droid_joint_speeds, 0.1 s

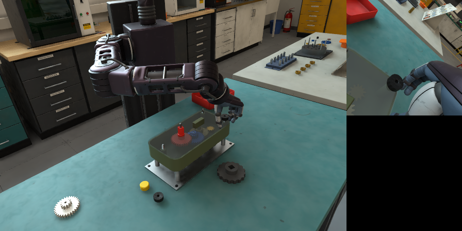R joints 91 16 -87 76 117 -67 -50, 490 85 115, 0 1 -100, -28 96 1, 36, tips 11 16 104, 19 65 106, 5 64 105, -8 34 56, -17 33 50. Torso joints 603. Camera 1030 -274 518, -81 29 -51, 37 93 -6

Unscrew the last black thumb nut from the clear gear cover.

[0.19, 0.23, -0.22, 0.51, 0.13, 0.26, 0.21, 0.55, 0.000, 0.000, 0.000, 0.000, 0.000, 0.000, 0.000, 0.000, 0.000, 0.000, 0.000, 0.000, 0.000, 0.000, 0.000, -0.021]
